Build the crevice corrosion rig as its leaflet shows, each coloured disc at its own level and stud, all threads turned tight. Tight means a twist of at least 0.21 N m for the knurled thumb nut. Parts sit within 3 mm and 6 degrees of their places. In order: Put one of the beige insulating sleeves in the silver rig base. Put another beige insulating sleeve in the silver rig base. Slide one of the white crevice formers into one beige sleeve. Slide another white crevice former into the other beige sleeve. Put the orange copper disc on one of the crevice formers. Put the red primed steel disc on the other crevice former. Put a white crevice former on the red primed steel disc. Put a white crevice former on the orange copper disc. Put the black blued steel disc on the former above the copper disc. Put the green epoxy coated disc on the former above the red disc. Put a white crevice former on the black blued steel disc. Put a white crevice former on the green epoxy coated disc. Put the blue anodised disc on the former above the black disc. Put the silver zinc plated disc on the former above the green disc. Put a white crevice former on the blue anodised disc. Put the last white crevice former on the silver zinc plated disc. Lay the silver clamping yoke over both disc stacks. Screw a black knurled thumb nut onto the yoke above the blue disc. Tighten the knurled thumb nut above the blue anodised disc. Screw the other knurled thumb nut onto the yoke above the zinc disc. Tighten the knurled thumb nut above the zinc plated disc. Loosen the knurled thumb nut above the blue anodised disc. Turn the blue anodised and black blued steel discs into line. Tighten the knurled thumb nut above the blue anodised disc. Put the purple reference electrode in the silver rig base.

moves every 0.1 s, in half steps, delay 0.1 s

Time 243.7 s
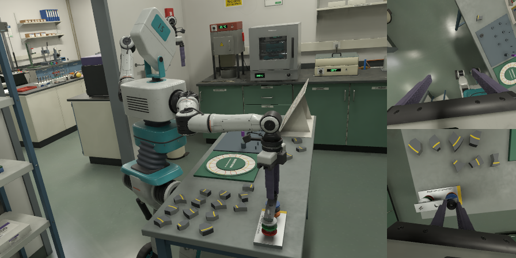C519 R551649484500600500561500580029e484586517 L464564749500600500572500431128e400523721

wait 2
R504500501500548500500
R504500501500596500500e504500499
R504500501500614500500
R504500501500610500500e504502499
R504500501500584500500
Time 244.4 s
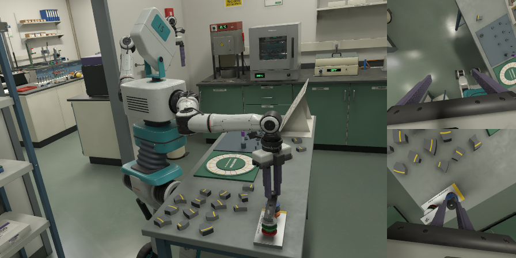C519 R551649484500600500597500524029e484586517 L464564749500600500572500431128e400523721

R504500501500556500500
R504500501500542500500
R504500501500540500500
R504500501500540500500
R504500501500544500500e504502499
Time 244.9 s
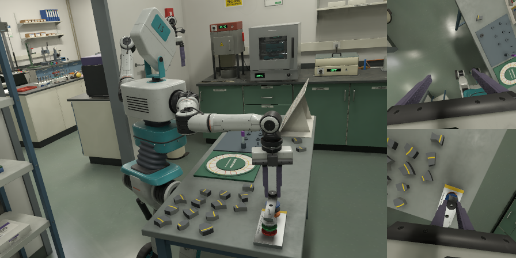C519 R551649484500600500598500479029e484585517 L464564749500600500572500431128e400523721

R504500501500570500500
R506500502500594500500e502502501
R506500502500582500500
R506500502500556500500
R506500502500542500500
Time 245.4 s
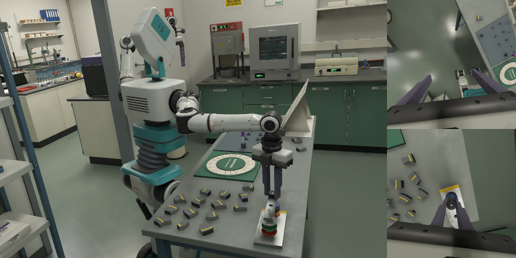C519 R551649484500600500566500425029e484585517 L464564749500600500572500431128e400523721

R506500502500538500500
R506500502501538498500e500506500
R506500502501540498500
R506500502501540498500
R506500502501540498500
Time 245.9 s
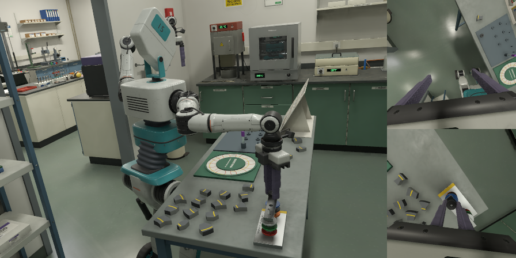C519 R551649484499600500534500406029e484585517 L464564749500600500572500431128e400523721

R506500502501540498500
R506500502501538498500
R506500502501538498500
R506500502501544498500e500504500
R506500502501572498500
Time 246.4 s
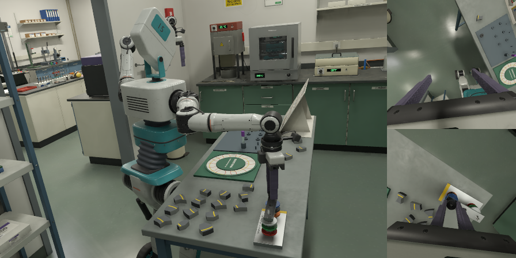C519 R551649484499600500499500400029e484585517 L464564749500600500572500431128e400523721

R506500502501596498500e503506499
R506500500501580498500
R506500500501554498500
R506500500500542500500
R506500500500540500500
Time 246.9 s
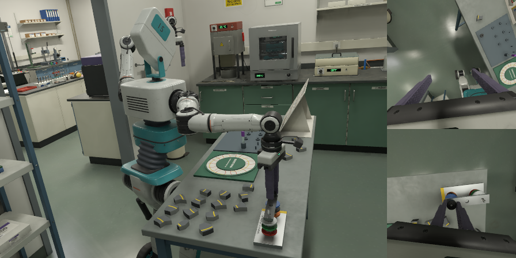C519 R551649485499600501435500424029e485585517 L464564749500600500572500431128e400523721

R506500500499540497500
R504500499499546497500
R504500499499572497500e501508498
R504500499498594499500
R504500499500580500500
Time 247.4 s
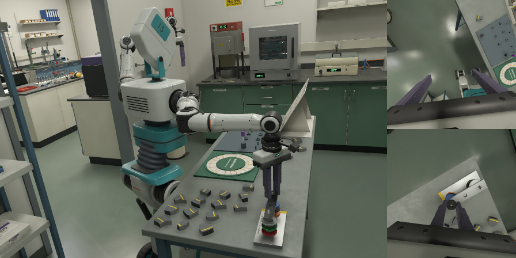C519 R551649485500600501406500467029e484585517 L464564749500600500572500431128e400523721

R504500499500554500500
R504500499498542499500
R504500499498540499500
R504500499500540500500
R504500499500546500500e502504501
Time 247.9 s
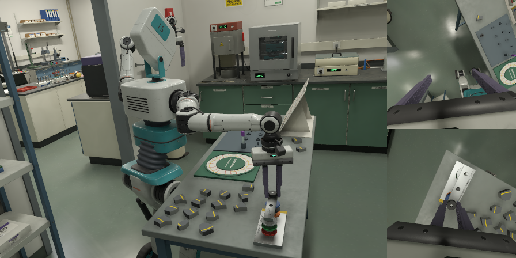C519 R551649485500600501401500511029e484585517 L464564749500600500572500431128e400523721

R504500499498572499500
R504500499500594500500
R504500499500580500500e497502501
R504500499500556500500
R504500499500544500500
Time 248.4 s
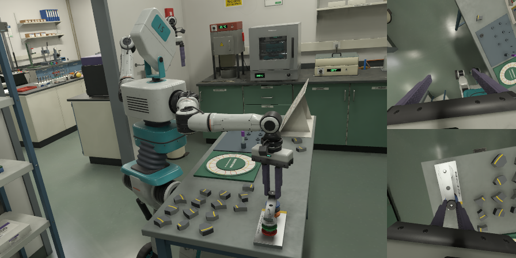C519 R551649485500600501427500568029e484585517 L464564749500600500572500431128e400523721

R504500499500540500500
R504500499500538500500
R502500501500544500500
R502500501500572500500e500504500
R502500501500594500510
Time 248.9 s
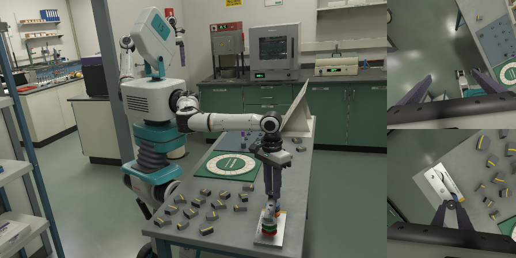C519 R551649484500600500465500594029e484585517 L464564749500600500572500431128e399522721

R504500501500576500500
R504500501500544500500
R502500501500520500500
hold
hold
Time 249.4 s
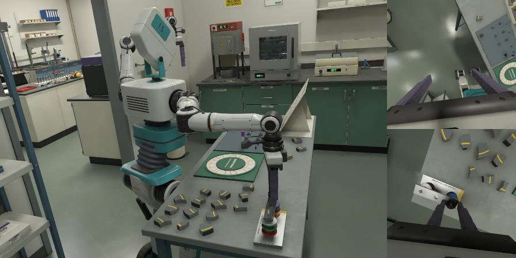C519 R552649485500600500513500599039e484584517 L465564749500600500572500431128e400523721

hold
R500500500
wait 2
R500500500500452500500e500504500
R500500500500404500500
R500500500500388500500e500504500
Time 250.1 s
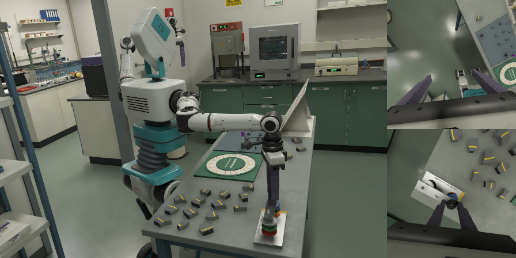C519 R552649484500600500488500599039e484584517 L464564749500600500572500431128e400523721

R500500500500386500500
R502500501501386498500
R500500500501386498500e496504501
R498500499498386499500
R500500500498386499500e498506499
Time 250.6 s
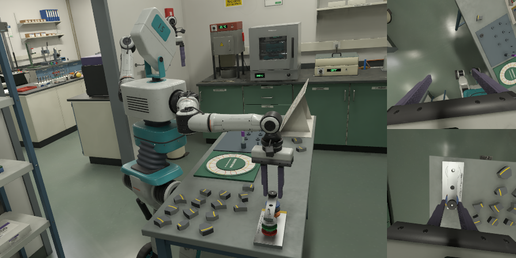C519 R551649485500600501406500535039e484585517 L465564749500600500572500431128e400523721

R500500500500388500500
R502502501500388500500
R500502500500386500500e504502499
R500500500500386500500
R500498500500386500500
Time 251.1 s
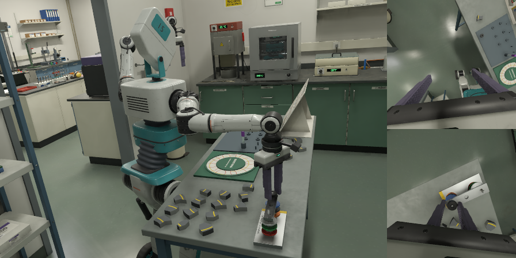C519 R552650485500600501425501434039e484585517 L464564749500600500572500431128e399523721

R500498500500386500500e500504500
R500500500501388498500
R500502500501388498500
R498500499500386500500e500500500
R501500498500386500500
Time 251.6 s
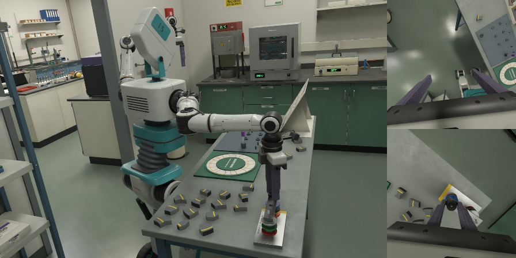C519 R551650485500600501524501403039e484585517 L464564749500600500572500431128e400522721

R501500498500386500500
R500500500500388500500e500504500
R499500502500388500500
R500500500500386500500
R500500500500386500500e497500501
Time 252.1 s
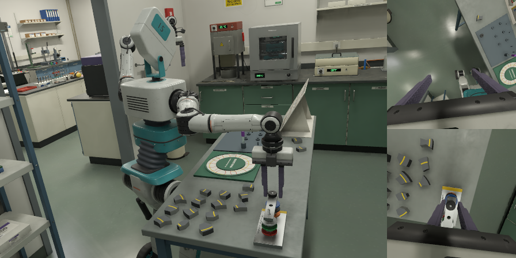C519 R552650485500600501599500487039e484585517 L465564749500600500572500431128e399522721

R500500500500386500500
R500500500500386500500
R501500498500394500480e500506500
R500500500500424500500
R500500500500456500500
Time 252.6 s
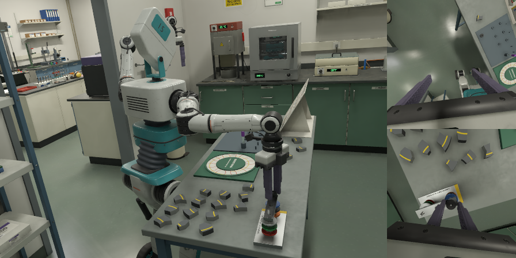C519 R552649484500600500571500571039e484586517 L465564749500600500572500431128e400523721

R500500500500482500500
R501500503500496500500
hold
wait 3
R501500503500548500500
R501500503500596500500
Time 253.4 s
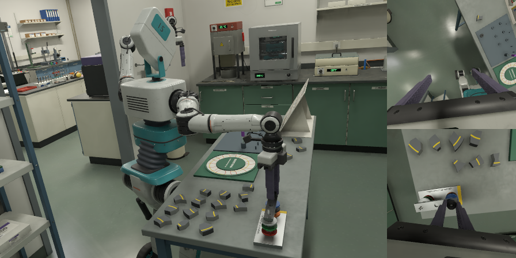C519 R551650484500600500564500577028e484585517 L464564749500600500572500431128e399522721

R501500503500614500500e500504500
R503500503500616500500
R503500503500614500500
R503500503498614499500e503500499
R503500503498616499500
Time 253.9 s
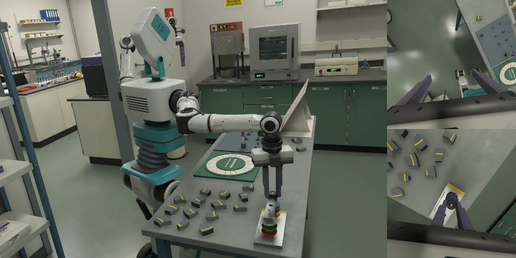C519 R551650484500600500598500481028e484586517 L464564749500600500572500431128e399522721

R505500504500616500500
R505500504501616498500e500504500
R505500504501616498500
R506500502501614498500
R506500502501614498500e500504500
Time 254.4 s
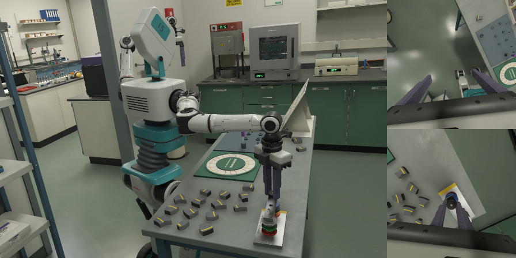C519 R551650484499600500539501408028e484585517 L464564749500600500572500431128e399522721

R508500502499616497500
R506500500498616499500
R506500500498616499500e504502499
R506500500498616499500
R506500500498616499500
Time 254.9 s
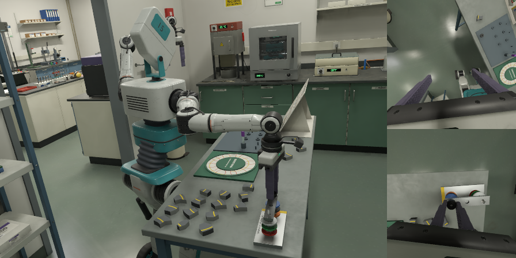C519 R551650485499600501428500430028e485586517 L464564749500600500572500431128e399522721

R506500500498614499500e500502500
R505500497498614499500
R505500497498616499500
R505500497497616501500e502498501
R504500499497616501500
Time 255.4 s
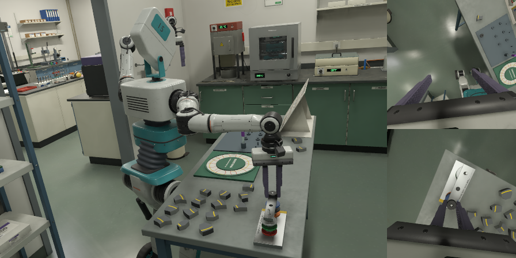C519 R551650485500600501405500530028e484585517 L464564749500600500572500431128e400523721

R503500499498616499500
R503500499500616500500e500502500
R503500499500614500500
R503500499500608500510
R502500501500578500500e500504500
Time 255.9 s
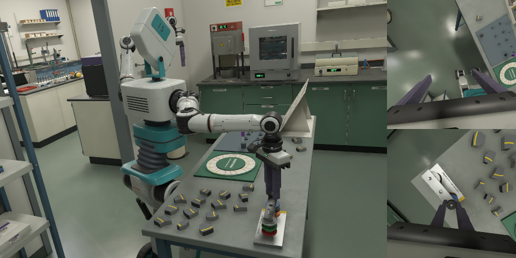C519 R551650484500600501483499599028e484585517 L464564749500600500572500431128e400522721

R502500501500544500500
R502500501500518500500
hold
hold
hold
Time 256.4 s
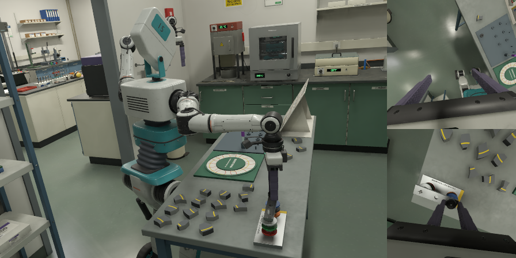C519 R552650485500600501512499599038e484586517 L464564749500600500572500431128e399523721

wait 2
R500500500500452500500
R500500500500404500500
R500500500500388500500e497500501
R500500500500388500500
R500500500500388500500e500504500
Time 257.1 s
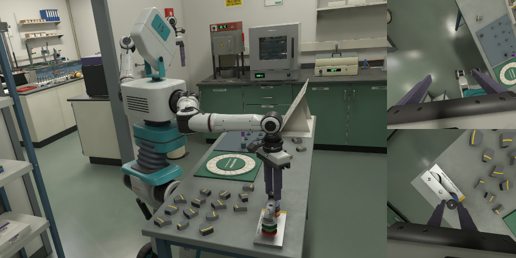C519 R552650485500600501447499585038e484585517 L464564749500600500572500431128e400523721

R500500500500386500500
R500500500501386498500
R500500500501386498500e496504501
R500500500500386500500
R500500500500388500500
